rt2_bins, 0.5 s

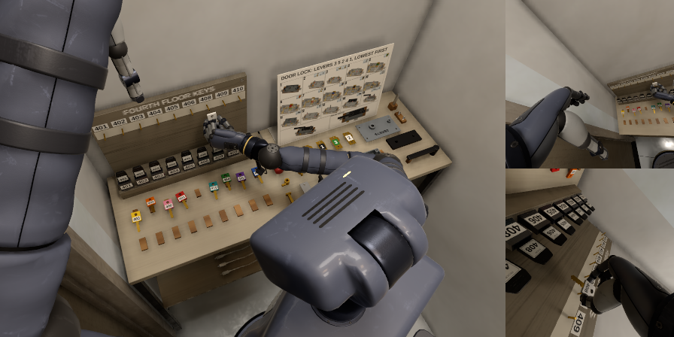R 623 -269 227, 91 -42 0, 42 91 0, 13, tips 15 28 124, 15 66 125, 7 44 65, -10 42 57, -22 41 52. L 412 48 762, 0 0 -100, -100 0 0, 96, tips 15 12 123, 21 -106 124, 4 -106 125, -13 -107 122, -28 -104 102. Base. Camera 53 176 1061, 37 -40 -84, -73 -69 1

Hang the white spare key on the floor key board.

0 134 125 128 127 122 128 255 128 128 128 128 128 128 128 128 128 128 128 128 128 128 128 128 128 128 128 128 128 0 128 128 128 128 128 128 128 128 128 128 128 128 128 128 128 128 128 128
